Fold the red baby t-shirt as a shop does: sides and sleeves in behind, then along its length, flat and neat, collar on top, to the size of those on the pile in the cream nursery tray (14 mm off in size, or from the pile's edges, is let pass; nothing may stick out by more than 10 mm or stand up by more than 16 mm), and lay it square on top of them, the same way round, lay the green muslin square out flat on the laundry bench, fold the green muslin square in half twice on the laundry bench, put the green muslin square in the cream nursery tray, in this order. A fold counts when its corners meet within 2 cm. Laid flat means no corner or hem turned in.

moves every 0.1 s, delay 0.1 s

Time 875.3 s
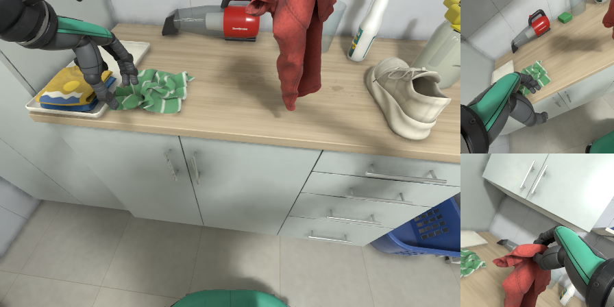C552 R524518350466573560484433573000t516546621i524558625m505558625r490543556l478541551e610549277 L450560335514599495491497400054t515488624i524418625m507419625r490460566l478461559e382551265 E500546

B494497471
B496497477
B497498484
B498499492
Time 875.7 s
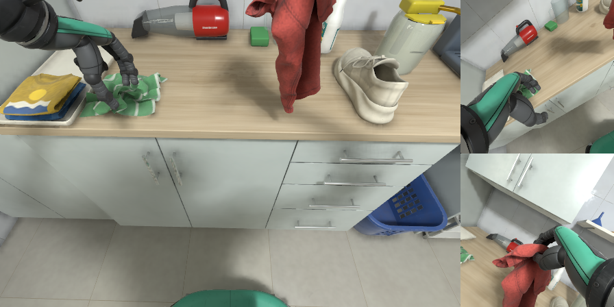C552 R524518350466573560484433573000t516546621i524558625m505558625r490543556l478541551e609549277 L450560335514599495491497400054t515488624i524418625m507419625r490460566l478461559e382551265 E500546

hold
hold
hold
hold
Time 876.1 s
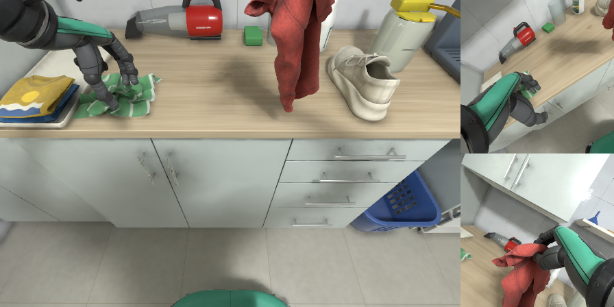C552 R524518350466573559484433573000t516546621i524558625m505558625r490543556l478541551e610549277 L450560335514599495491497400054t515488624i524418625m507419625r490460566l478461559e382551265 E500546

hold
hold
hold
hold
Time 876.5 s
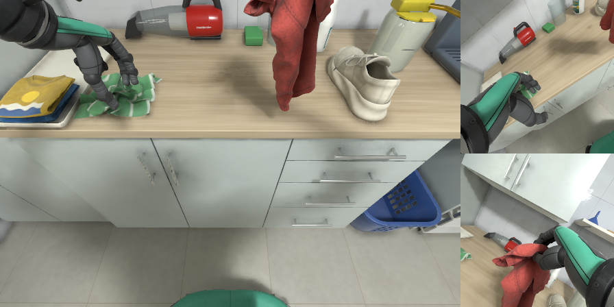C552 R524518350466573559484433573000t516546621i524558625m505558625r490543556l478541551e609549277 L450560335514599495491497400054t515488624i524418625m507419625r490460566l478461559e382551265 E500546

hold
hold
hold
hold
